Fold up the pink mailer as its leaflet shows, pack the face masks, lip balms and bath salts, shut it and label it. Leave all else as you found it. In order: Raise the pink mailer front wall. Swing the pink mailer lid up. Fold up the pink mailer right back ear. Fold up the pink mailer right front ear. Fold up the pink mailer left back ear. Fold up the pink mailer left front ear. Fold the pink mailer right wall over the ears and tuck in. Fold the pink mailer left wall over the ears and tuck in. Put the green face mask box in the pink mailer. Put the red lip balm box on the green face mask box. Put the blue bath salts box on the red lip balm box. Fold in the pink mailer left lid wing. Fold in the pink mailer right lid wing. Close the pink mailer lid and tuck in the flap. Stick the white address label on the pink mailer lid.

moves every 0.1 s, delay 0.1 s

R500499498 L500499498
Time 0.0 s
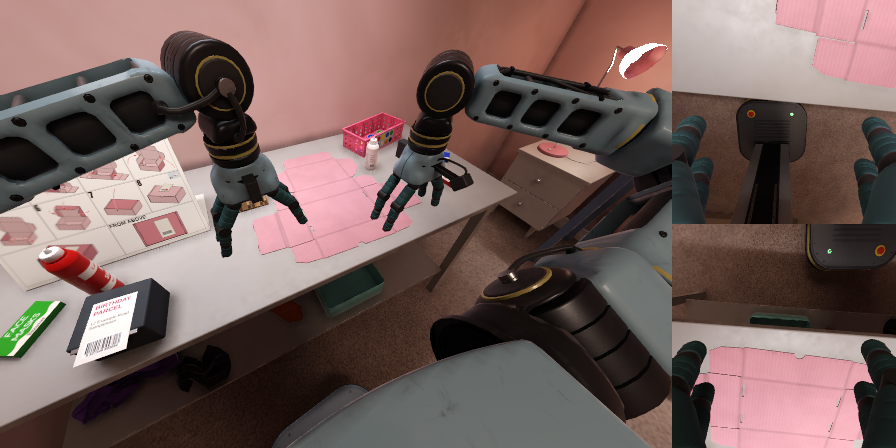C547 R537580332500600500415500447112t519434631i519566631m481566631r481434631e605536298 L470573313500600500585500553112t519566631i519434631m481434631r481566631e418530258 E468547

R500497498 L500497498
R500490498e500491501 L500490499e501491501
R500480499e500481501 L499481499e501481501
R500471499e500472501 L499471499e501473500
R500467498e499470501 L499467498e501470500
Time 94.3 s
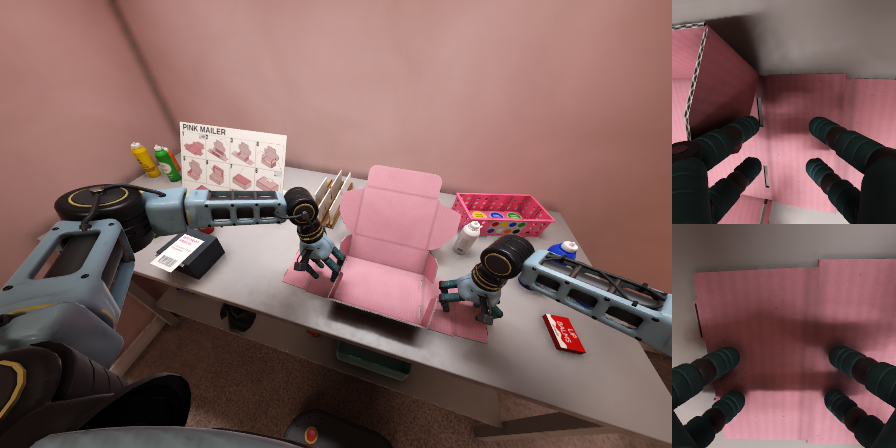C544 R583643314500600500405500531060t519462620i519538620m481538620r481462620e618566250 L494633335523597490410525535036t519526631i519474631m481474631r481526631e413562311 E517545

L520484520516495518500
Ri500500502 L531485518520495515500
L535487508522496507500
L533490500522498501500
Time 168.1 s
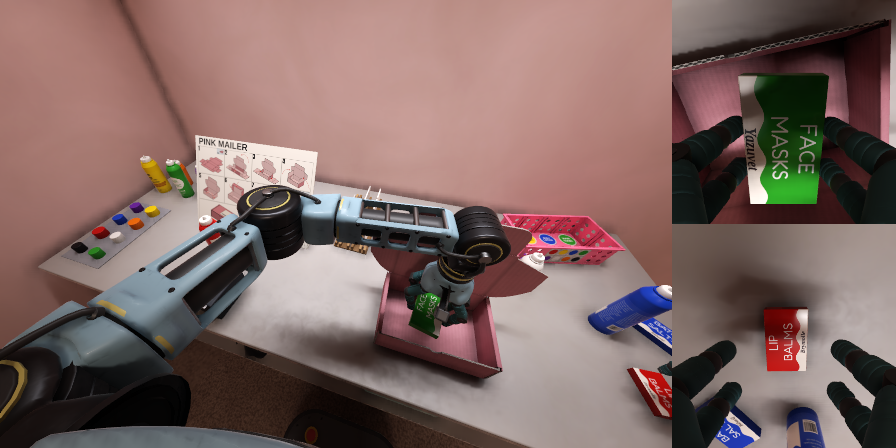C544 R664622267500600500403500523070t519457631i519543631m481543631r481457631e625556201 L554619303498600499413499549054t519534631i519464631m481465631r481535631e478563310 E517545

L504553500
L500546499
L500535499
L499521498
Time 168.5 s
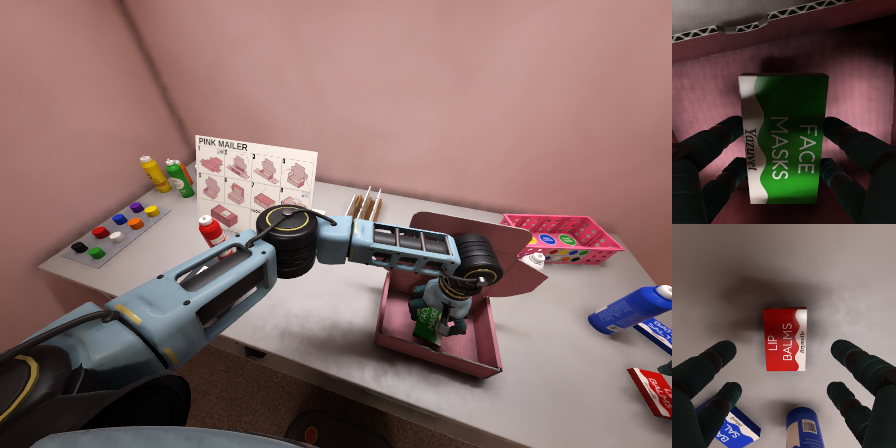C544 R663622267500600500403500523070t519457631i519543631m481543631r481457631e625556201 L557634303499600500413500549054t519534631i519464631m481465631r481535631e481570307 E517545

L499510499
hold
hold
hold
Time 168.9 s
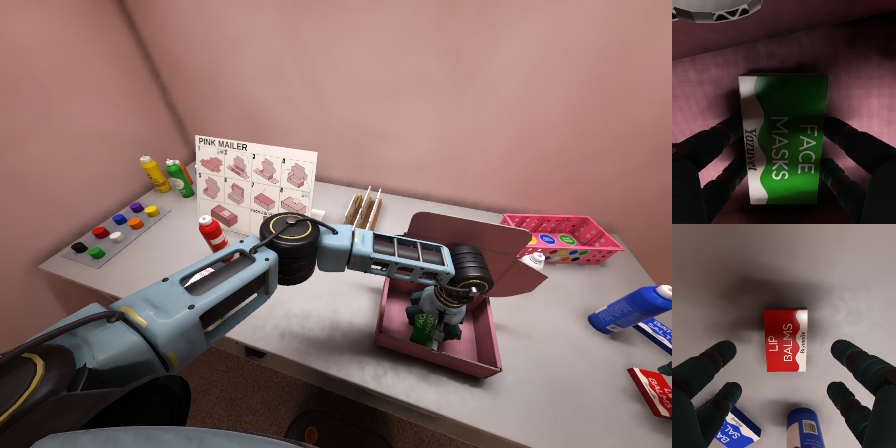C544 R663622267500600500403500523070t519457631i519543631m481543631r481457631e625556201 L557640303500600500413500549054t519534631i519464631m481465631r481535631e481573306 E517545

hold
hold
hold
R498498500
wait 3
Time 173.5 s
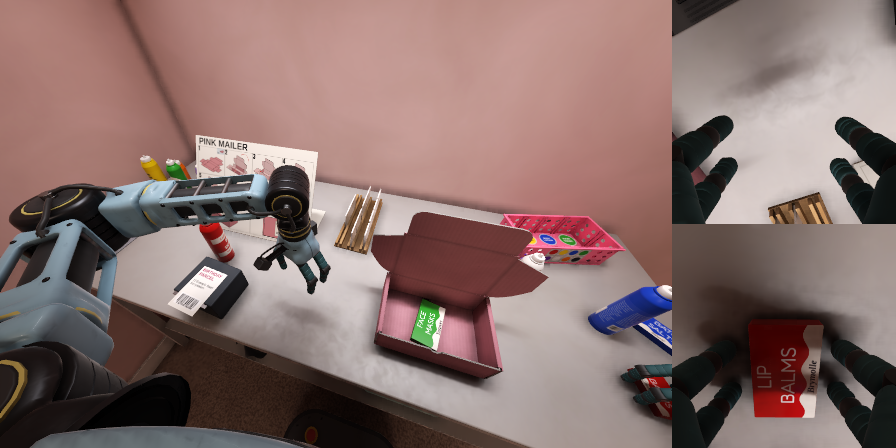C544 R664641268500600500402500520070t519457631i519543631m481543631r481457631e627560206 L482611320499600500426499567075t519546631i519454631m481454631r481546631e407559307 E517545

L498500500
L497501501
hold
hold
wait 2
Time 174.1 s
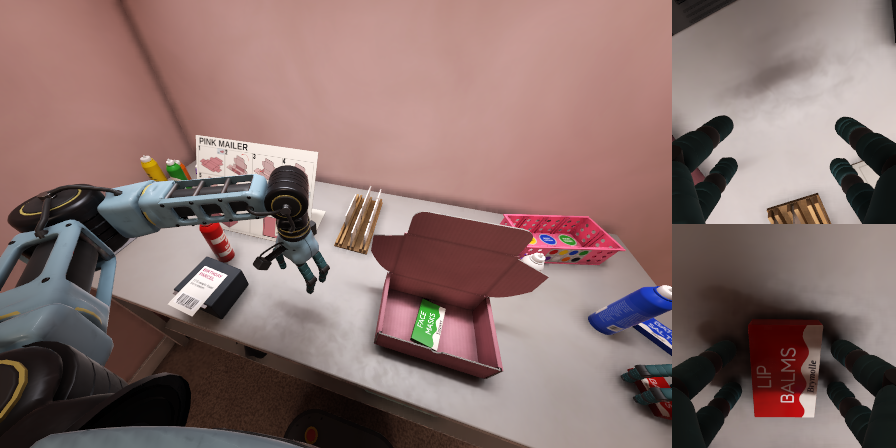C544 R664641268500600500402500520070t519457631i519543631m481543631r481457631e627560206 L482611320499600500426499567075t519546631i519454631m481454631r481546631e407559306 E517545

Rt500508500i500492500m500491500r500508500
Rt500511500i500489500m500488500r500511500
Rt500511500i500489500m500488500r500511500
Rt500507500m500493500
Rt500504499i500494499m500494499r500506499
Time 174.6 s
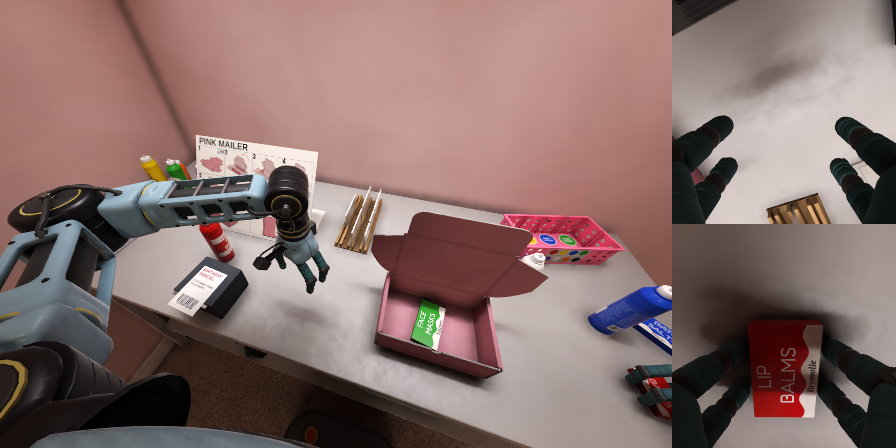C544 R664641268500600500402500520052t519466631i519534631m481534631r481466631e627560206 L482611320499600500426499567075t519546631i519454631m481454631r481546631e407560306 E517545

Rt500501500i500499500m500499500r500501500
Rt500504499i500494499m500494499r500506499
Rt500505499i500493499m500493499r500507499
hold
hold
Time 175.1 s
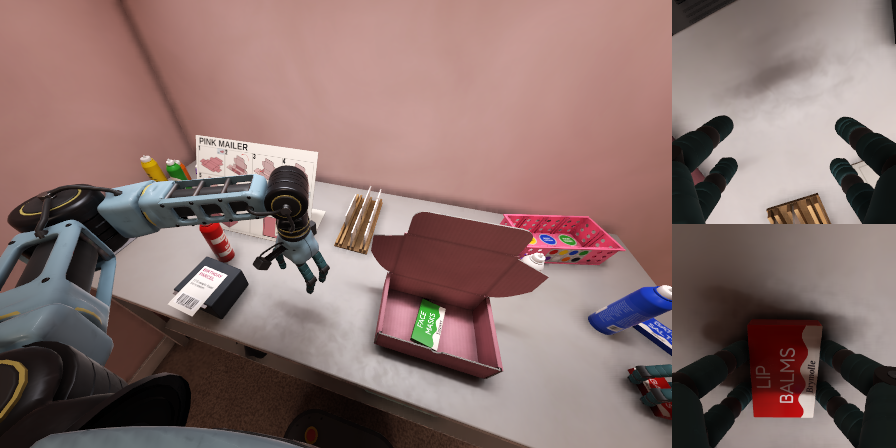C544 R664641268500600500402500520046t519470631i519532631m481531631r481469631e627560206 L482611320499600500426499567075t519546631i519454631m481454631r481546631e407560306 E517545

R498485500i500493499
R494471501
R479462506500501499500
R461463511500503500500
R444469517500504500500
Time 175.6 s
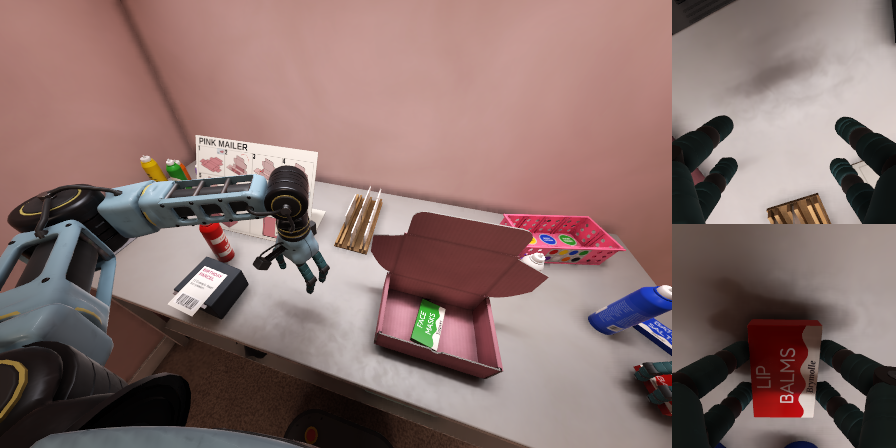C544 R662635269500600500402500520046t519470631i519532631m481531631r481469631e626558204 L482611320499600500426499567075t519546631i519454631m481454631r481546631e407560306 E517545

R433475521500505500500
R427479523500505500500
R424481524500505500500
R423483523500505501500
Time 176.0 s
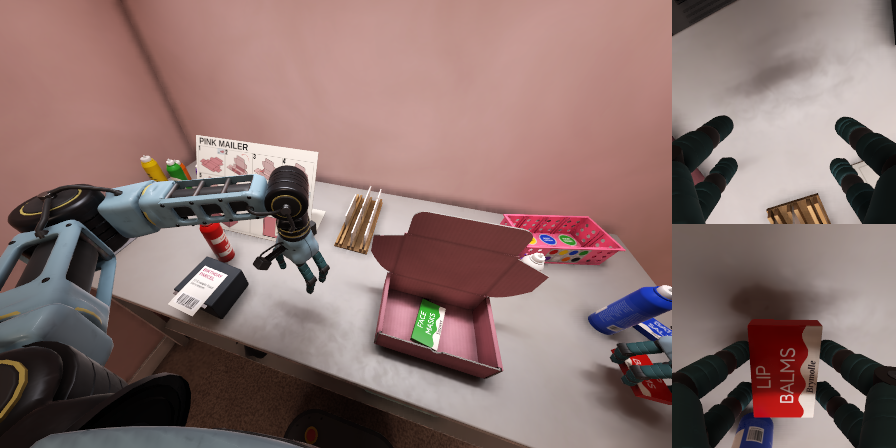C544 R645626275501600500403501525046t519470631i519532631m481531631r481469631e626557201 L482611320499600500426499567075t519546631i519454631m481454631r481546631e407560307 E517545

R423484523500505501500
R422485524500506501500
R422486524500506501500
R422486524500506501500e503505540
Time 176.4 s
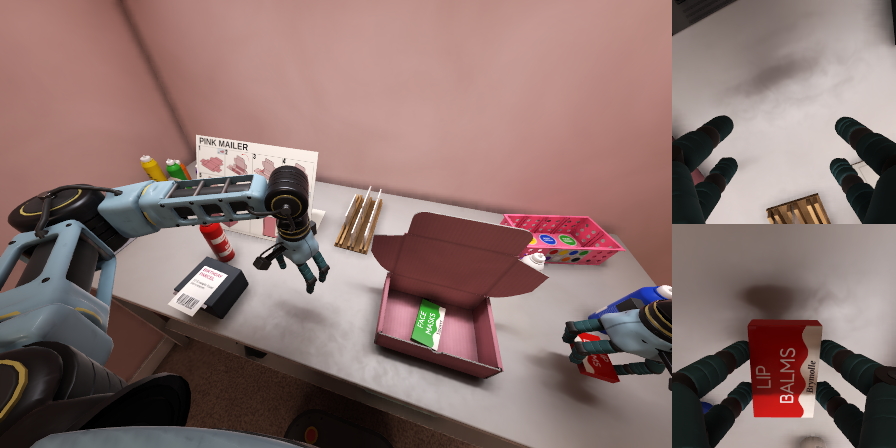C544 R622621282501600500405501530046t519470631i519532631m481531631r481469631e627557206 L482611320499600500426499567075t519546631i519454631m481454631r481546631e407560307 E517545

R422487524500505501500e500504548
R422489524500505501500
R422491524500505501500
R422494524500505501500
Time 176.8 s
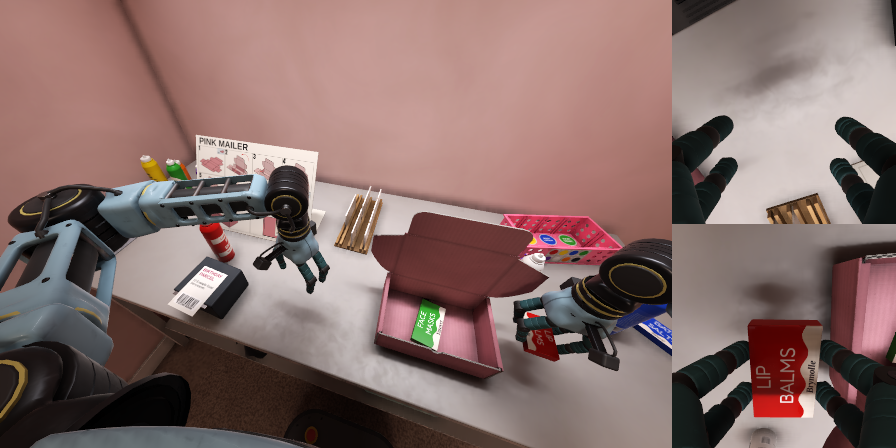C544 R598617290501600500407501536046t519470631i519532631m481531631r481469631e627559219 L482611320499600500426499567075t519546631i519454631m481454631r481546631e407560306 E517545

R422497524500505501500
R422500523500506501500e477508566
R425504522500506501500e472507564
R439516518
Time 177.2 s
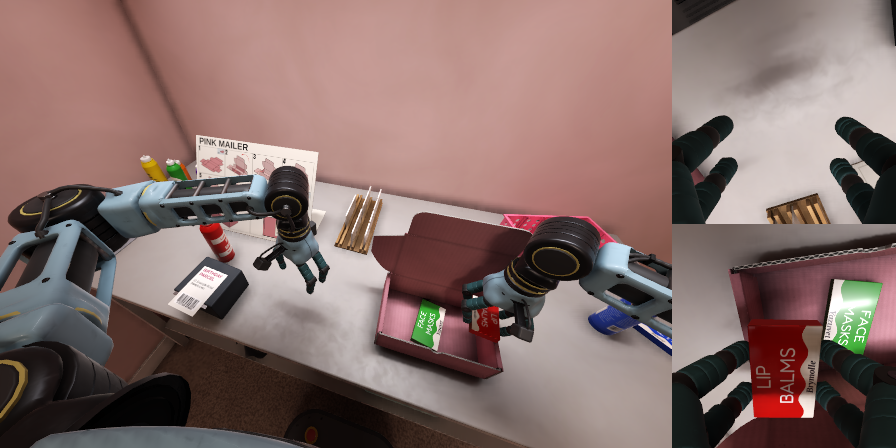C545 R575616297501600499409501541046t519470631i519532631m481531631r481469631e623562238 L482611320499600500426499567075t519546631i519454631m481454631r481546631e407560306 E517545

R455530513501503500500
R474543507
R488548503
R496543500501500501500
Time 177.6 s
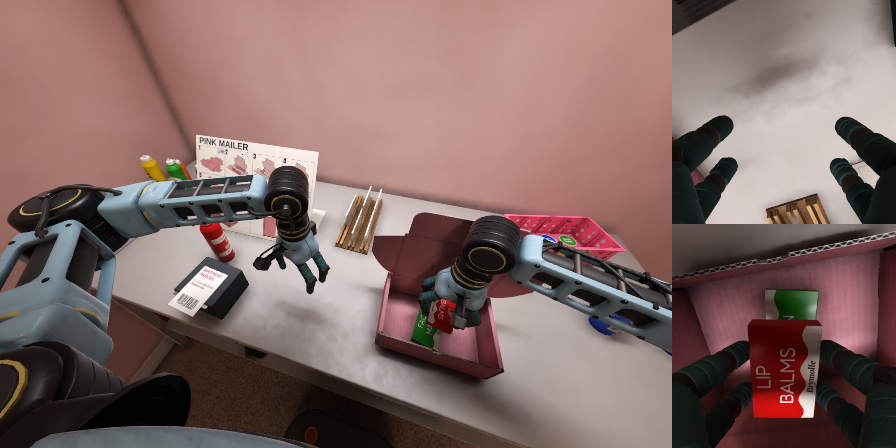C545 R559623302501600499411501545046t519470631i519532631m481531631r481469631e616566252 L482611320499600500426499567075t519546631i519454631m481454631r481546631e407559306 E517545

R499534499
R500521498
hold
hold
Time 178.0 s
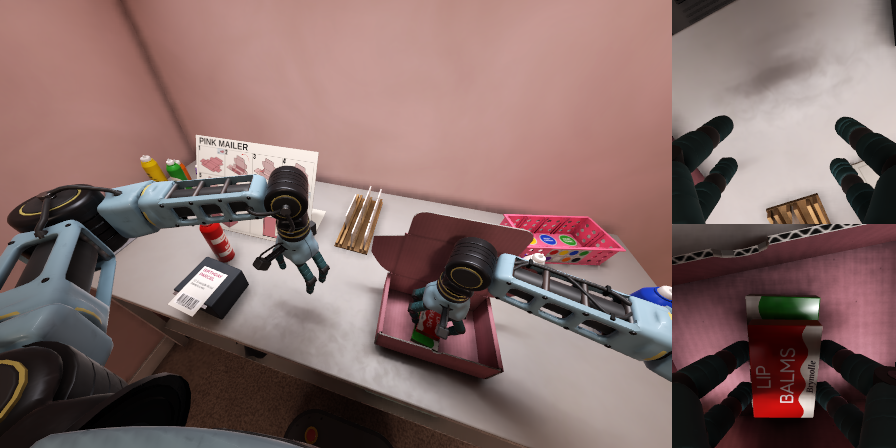C545 R558635303501600500411501545046t519470631i519532631m481531631r481469631e614571253 L482611320499600500426499567075t519546631i519454631m481454631r481546631e407559306 E517545

hold
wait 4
R501499499
hold
hold
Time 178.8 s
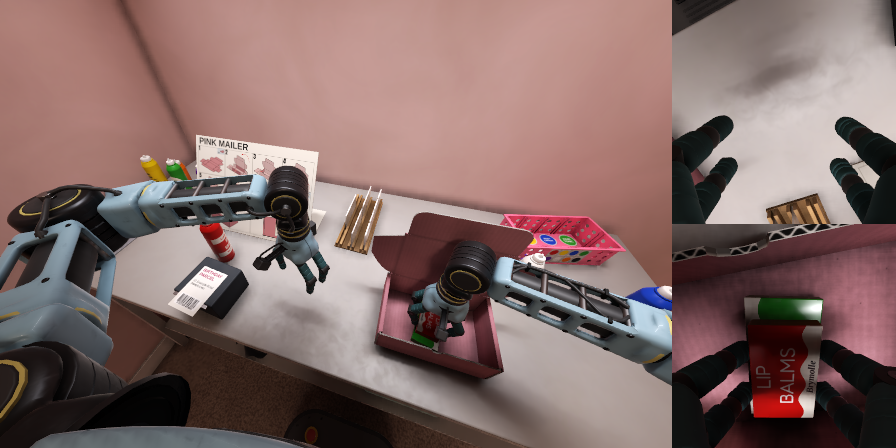C545 R558636303500600500411500545046t519470631i519532631m481531631r481469631e614571252 L482611320499600500426499567075t519546631i519454631m481454631r481546631e407559306 E517545

hold
R500500499t500502500i500495499m500495499r500505499 Lt500494500i500505500m500506500r500495500
Rt500501500i500498500m500498500r500502500 Lt500488500i500511500m500512500r500489500
Rt500499500i500501500m500501500r500499500 Lt500488500i500511500r500489500
Rt500497500i500503500m500503500r500497500 Lt500488500i500511500m500512500r500489500
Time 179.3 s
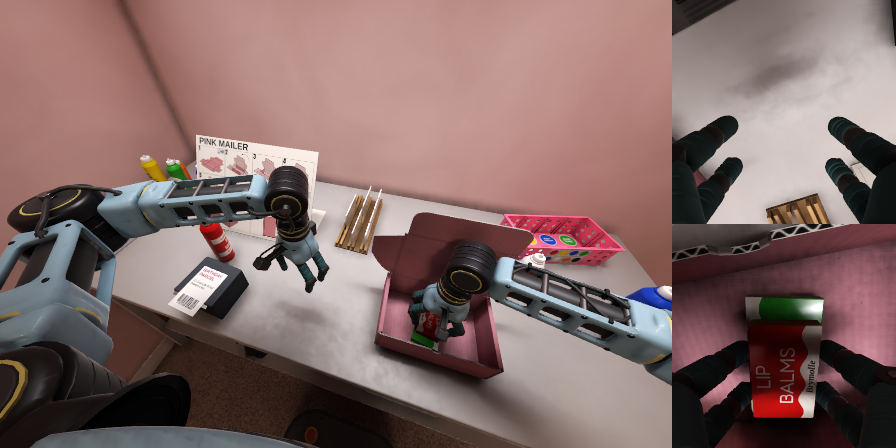C545 R558636303500600500411500545047t519469631i519532631m481531631r481468631e615571252 L482611320499600500426499567062t519538631i519460631m481461631r481540631e407559306 E517545

Rt500495500i500505500m500505500r500495500 Lt500488500i500512500m500512500r500488500
Rt500485500i500516500m500516500r500485500 Lt500488500i500512500m500512500r500488500
Ri500513500m500513500r500487500 Lt500495500i500512500m500511500r500488500
Ri500509500 Lt500495500i500506500m500506500r500494500
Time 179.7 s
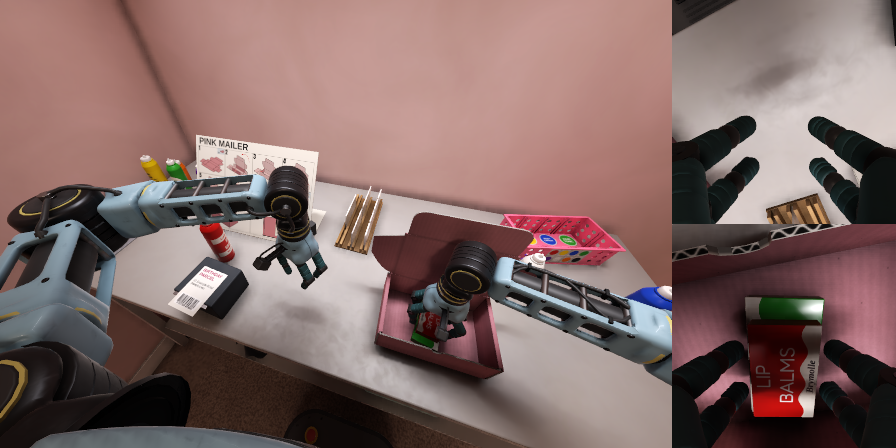C545 R558636303500600500411500545065t519459631i519541632m481540631r481460632e615571252 L482611320499600500426499567034t519524631i519473632m481474631r481527631e407560306 E517545

Rt500497500 Lt500499500m500502500
Lt500493498i500509497m500509497r500491497
Lt500499500i500502500m500502500r500498500
Lt500494498i500510497m500510497r500490497
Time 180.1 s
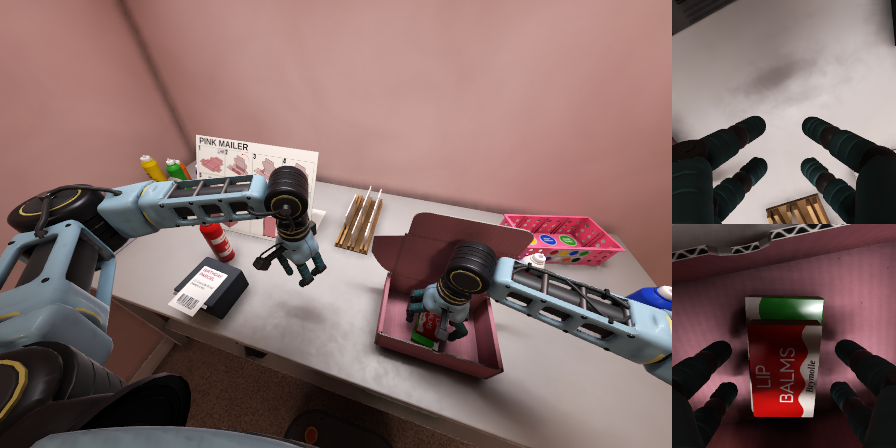C545 R558636303500600500411500545077t519453631i519546631m481546631r481454631e615571252 L482611320499600500426499567023t519519630i519481631m481481630r481520630e407559306 E517545

R500497499 Lt500501501i500498501m500498501r500501501
R500482499
R500464499
R501449499
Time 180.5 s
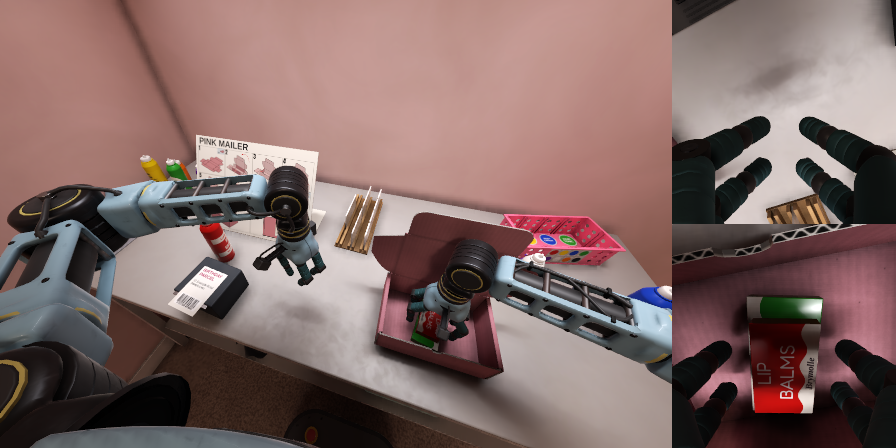C545 R558634302500600500411500545077t519454631i519546631m481546631r481453631e615571252 L482611320499600500426499567022t519519631i519481631m481482631r481518631e407560306 E517545

R505444497e505476499 Li500499500
R521453492 Lr500501500
R541466486
R559481481
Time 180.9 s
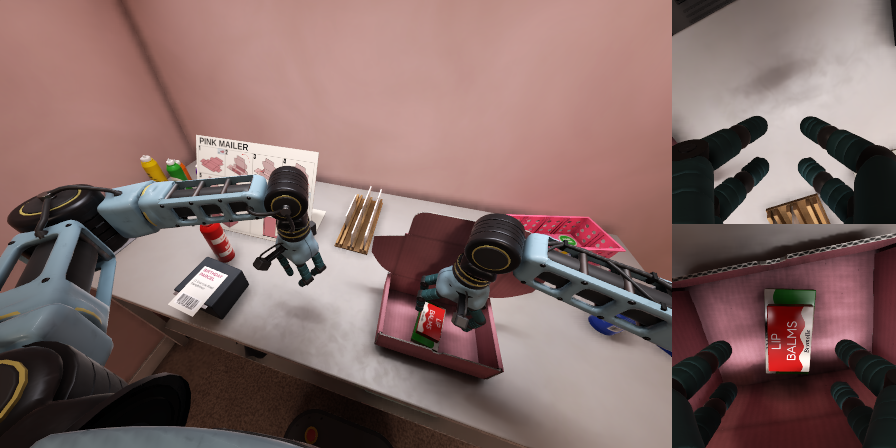C545 R561618302500600501411500545077t519454631i519546631m481546631r481453631e617564251 L482611320499600500426499567023t519520631i519480631m481480631r481520631e407560306 E517545

R569491478
R573496477
R574499476
R574499476
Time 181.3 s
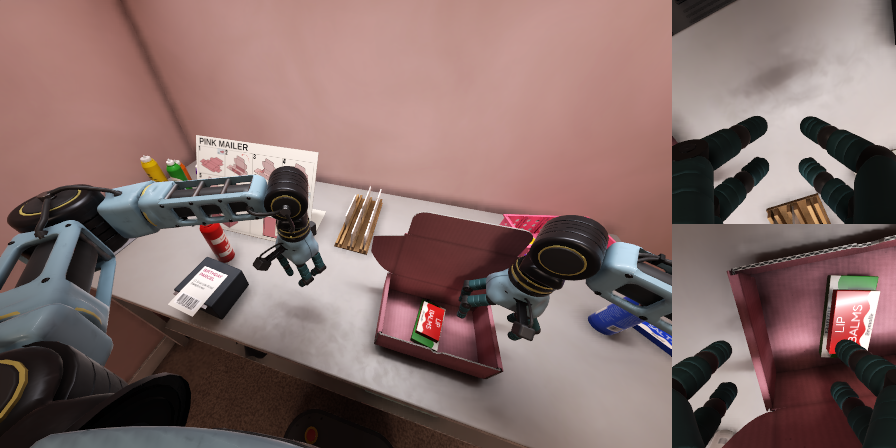C545 R581615296500600501411499545077t519454631i519546631m481546631r481453631e624561235 L482611320499600500426499567023t519520631i519480631m481480631r481520631e407560306 E517545

R571500477
R553500482
hold
hold
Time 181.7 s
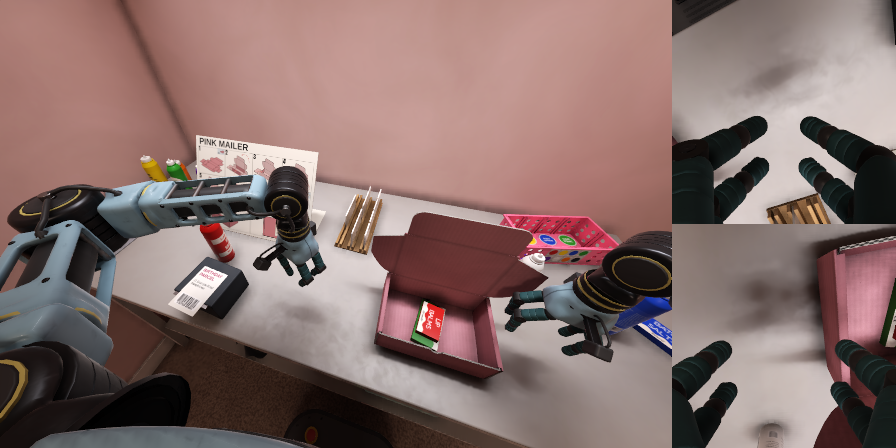C544 R601615289500600501411499545077t519454631i519546631m481546631r481453631e627559218 L482611320499600500426499567023t519520631i519480631m481480631r481520631e407560306 E517545

hold
R500499499
hold
hold
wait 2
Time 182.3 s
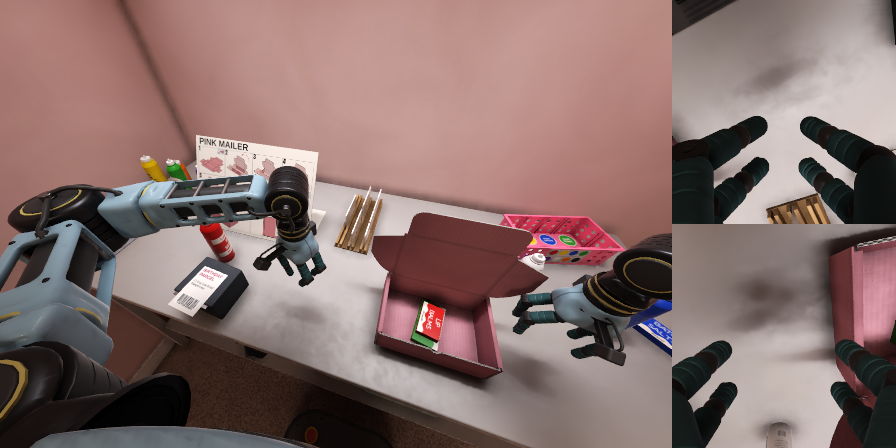C544 R603615289500600500411500545077t519454631i519546631m481546631r481453631e627559216 L482611320499600500426499567023t519520631i519480631m481480631r481520631e407560306 E517545

L500499499
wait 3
B500499500
B500492500
L500500499 B500479500
B500463500
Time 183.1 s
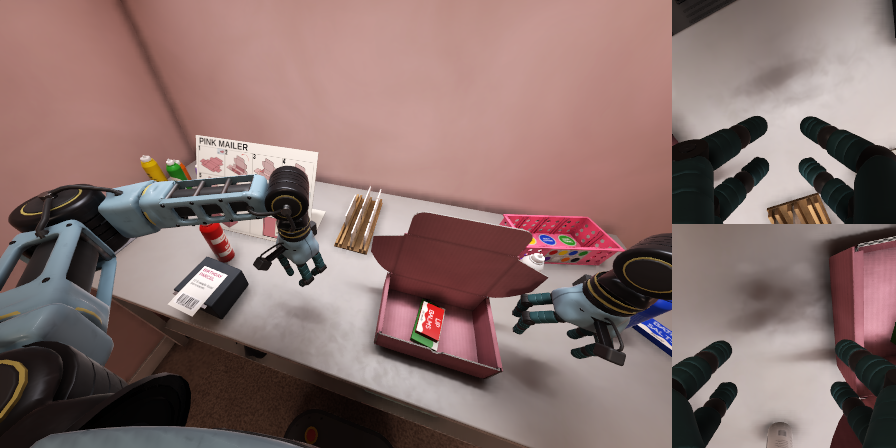C545 R604615289501600500411501545077t519454631i519546631m481546631r481453631e628559216 L482611320500600500426500567023t519520631i519480631m481480631r481520631e408560306 E517545

B499451499
B499444499
B499443499
B500446500
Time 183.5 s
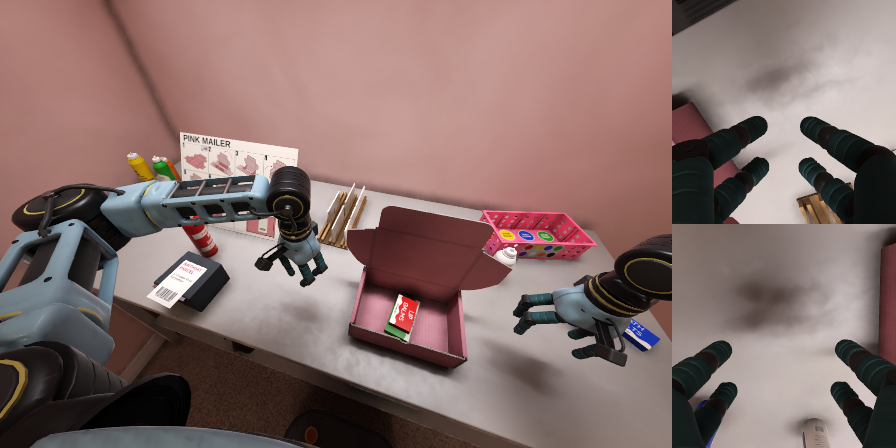C545 R604615288500600500411500545077t519454631i519546631m481546631r481453631e627559215 L483611320499600500426499567023t519520631i519480631m481480631r481520631e408560307 E517545

B500454500
B500467500
B500482500
hold
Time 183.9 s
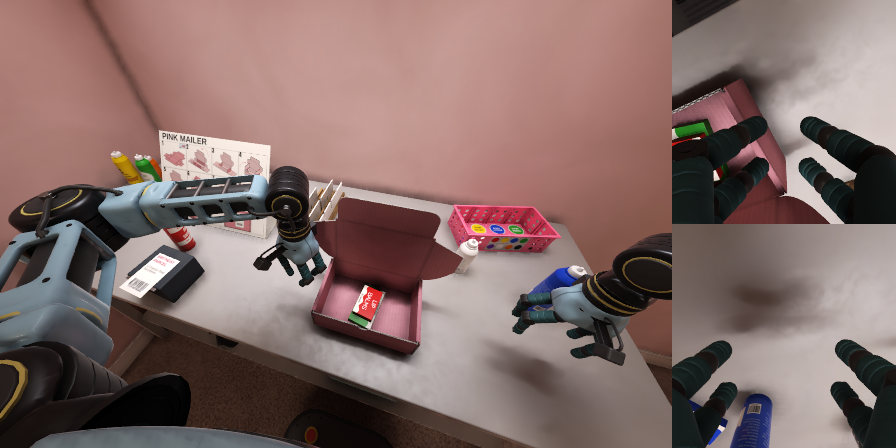C544 R602615289500600500411500545077t519454631i519546631m481546631r481453631e626559217 L481611320499600500426499567023t519520631i519480631m481480631r481520631e405560307 E517545

hold
hold
hold
hold
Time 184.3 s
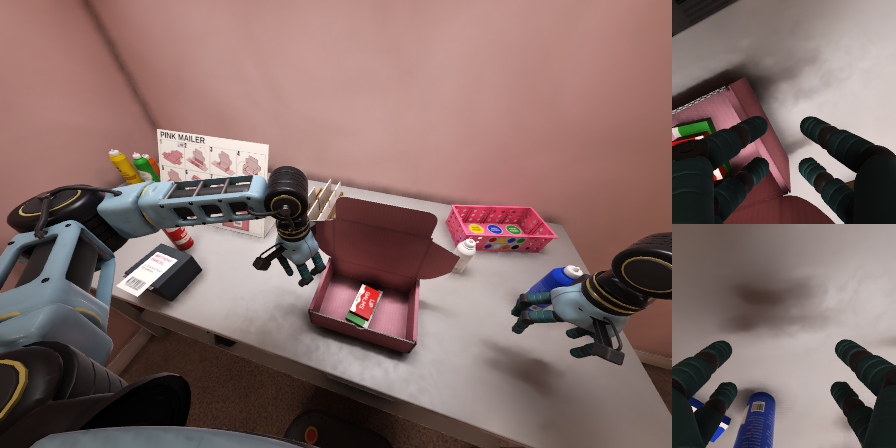C545 R603615289501600500411501545077t519454631i519546631m481546631r481453631e628559216 L482611320500600500426500567023t519520631i519480631m481480631r481520631e408560306 E517545

hold
hold
hold
E498499
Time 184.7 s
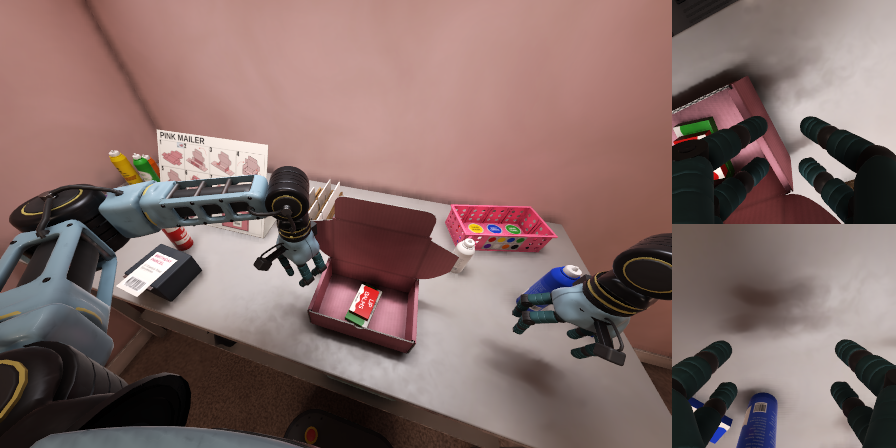C544 R603615289500600500411500545077t519454631i519546631m481546631r481453631e627559216 L482611320499600500426499567023t519520631i519480631m481480631r481520631e407560307 E517545

E483498
E455496
E420494
E388492
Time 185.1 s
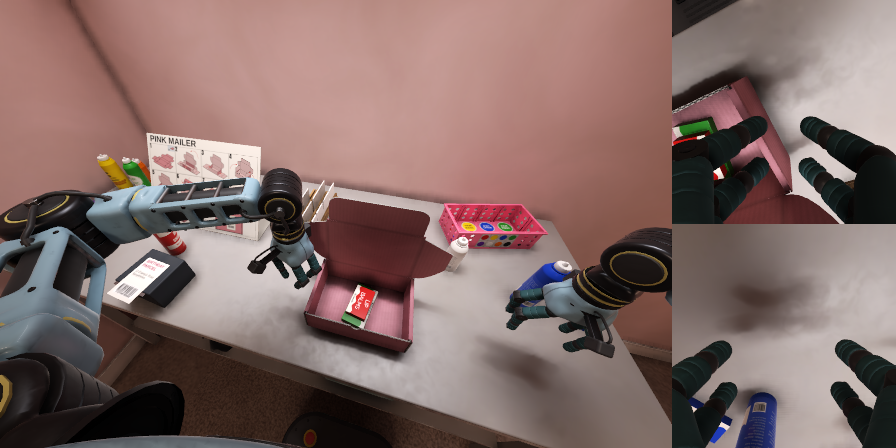C544 R600615294500600500408500540077t519454631i519546631m481546631r481453631e628559223 L477611319499600500422499563023t519520631i519480631m481480631r481520631e403560301 E514544

E364490
E352489
E352489
E365490
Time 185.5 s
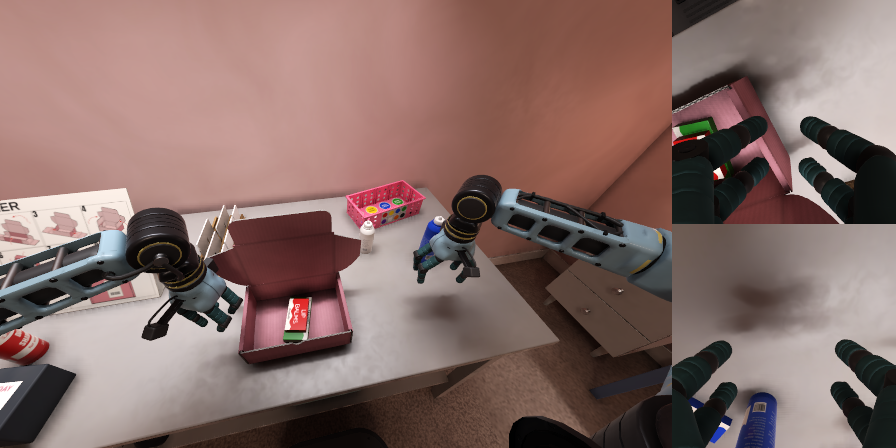C542 R555616333500600500400500491077t519454631i519546631m481546631r481453631e615560285 L436612295499600500401499517023t519520631i519480631m481480631r481520631e380561244 E485542

E390492
E424495
hold
hold
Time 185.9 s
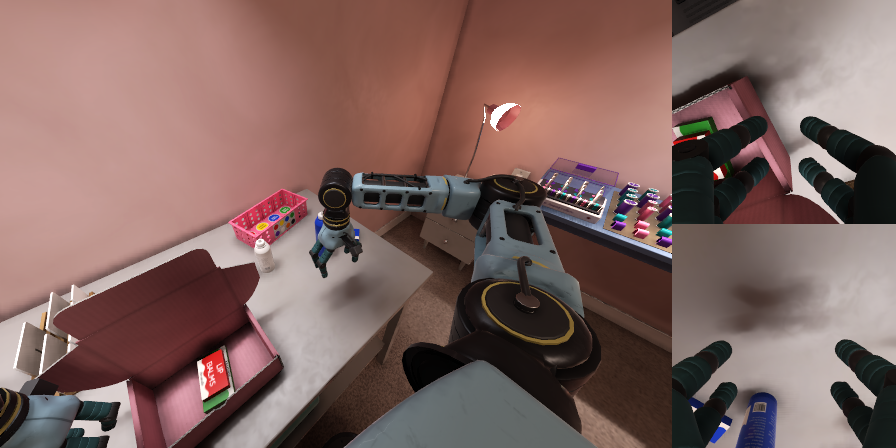C540 R497617346500600500417500444077t519454631i519546631m481546631r481453631e573560332 L411613255499600499406499467023t519520631i519480631m481480631r481520631e387561183 E456540

hold
hold
hold
hold
hold
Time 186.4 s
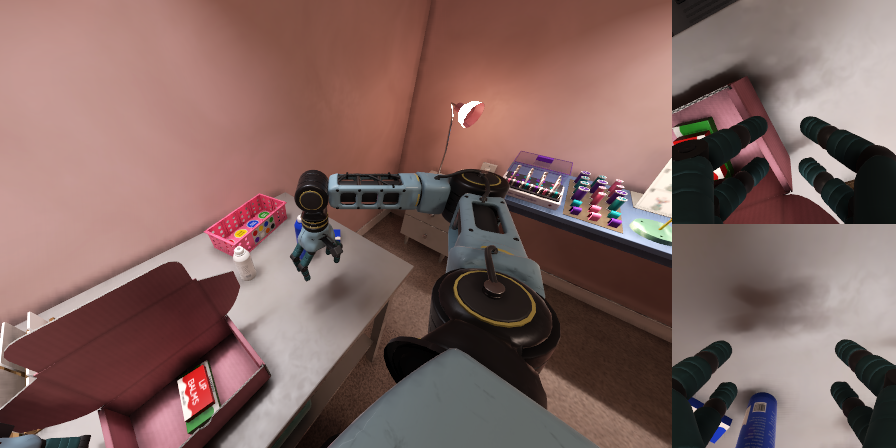C540 R490617346500600500421500438077t519454631i519546631m481546631r481453631e566561337 L410613249499600499408499461023t519520631i519480631m481480631r481520631e391561176 E452540

R507501520500490500500
R513503541500480500500
R518504560500472500500
R519505568500468500500
R518506571501467500500
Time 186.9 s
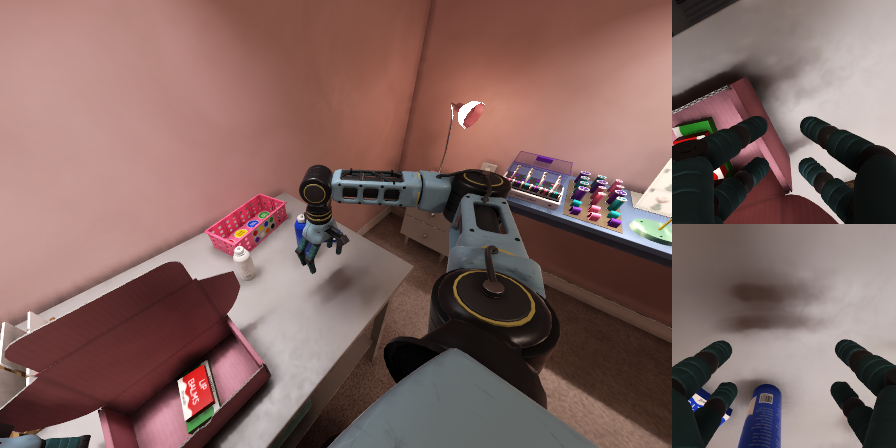C540 R492618355500600500431500427077t519454631i519546631m481546631r481453631e567561336 L410613249499600500408499461023t519520631i519480631m481480631r481520631e391561176 E452540

R516507572501467500500
R514508572501466500500
R511509572501466500500
R505511572502466500500
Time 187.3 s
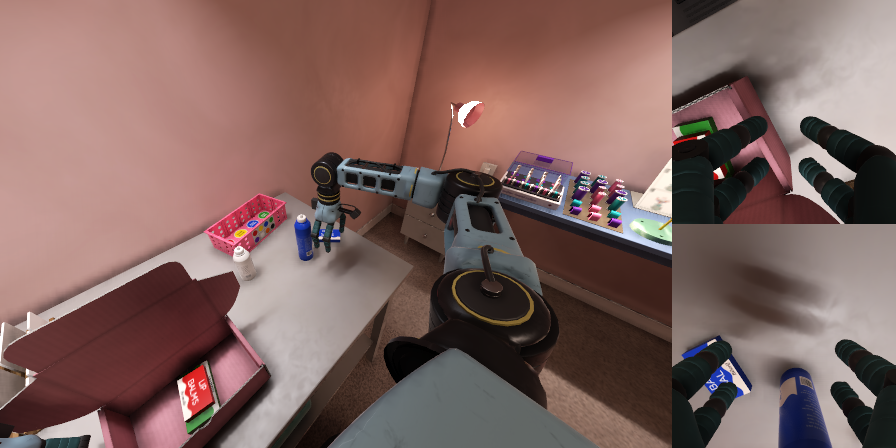C540 R497620377500600499461499408077t519454631i519546631m481546631r481453631e563562338 L410613249499600499408499461023t519520631i519480631m481480631r481520631e390561176 E452540

R499512568502468500500
R497509549502476500500
R498505528
hold
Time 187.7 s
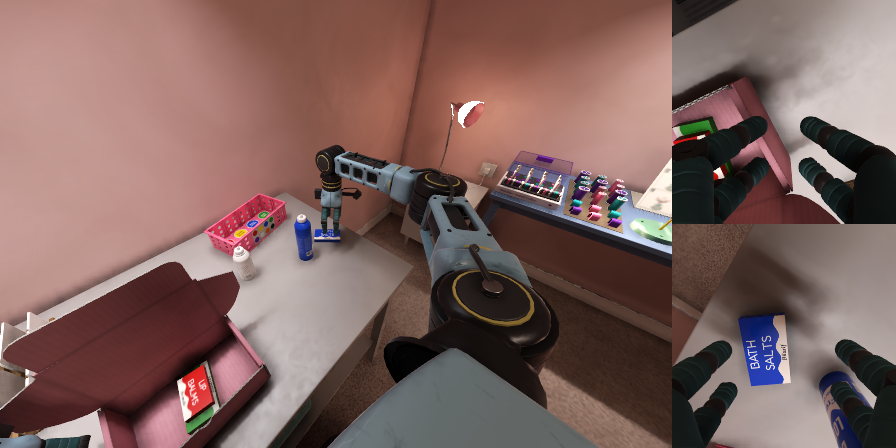C540 R498623398500600498493498400077t519454631i519546631m481546631r481453631e549564341 L410613249499600499408499461023t519520631i519480631m481480631r481520631e391561175 E452540

hold
R500499500
hold
hold
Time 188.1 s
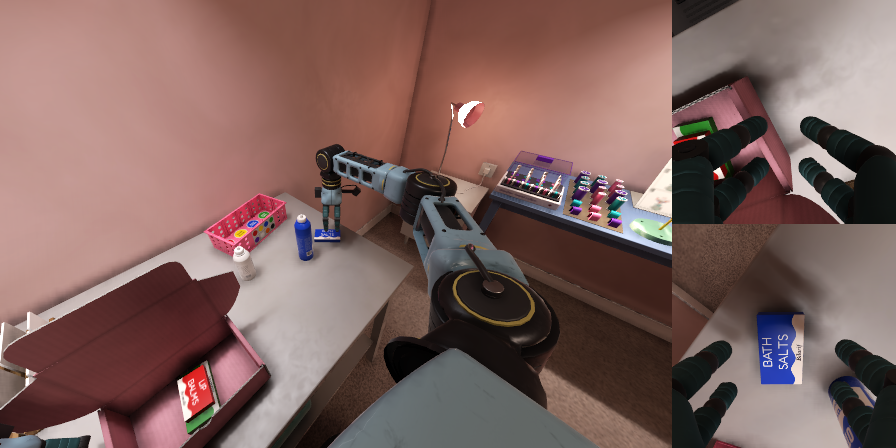C540 R498624401500600500499500400077t519454631i519546631m481546631r481453631e547565342 L410613249499600499408499461023t519520631i519480631m481480631r481520631e390561175 E452540

R500515500e496501500
R501531501
R501543502
R501546502
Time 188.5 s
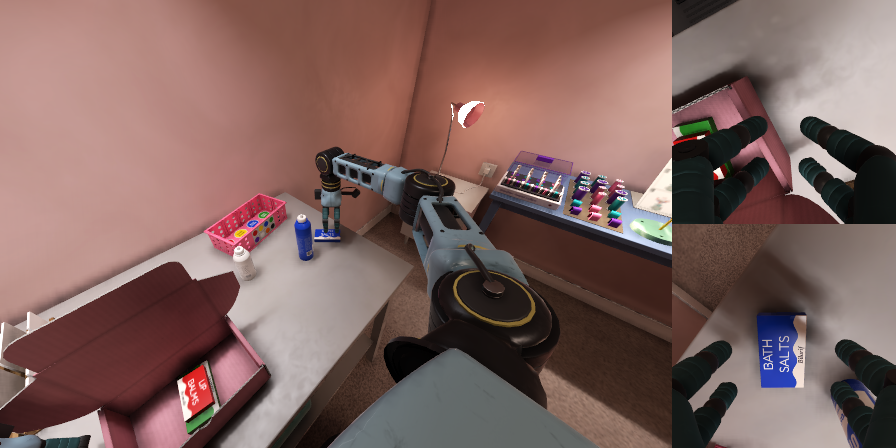C540 R498627401500600500499500400077t519454631i519546631m481546631r481453631e546565342 L410613249499600499408499461023t519520631i519480631m481480631r481520631e391561176 E452540

R500540500
R501530499
R501518498
hold
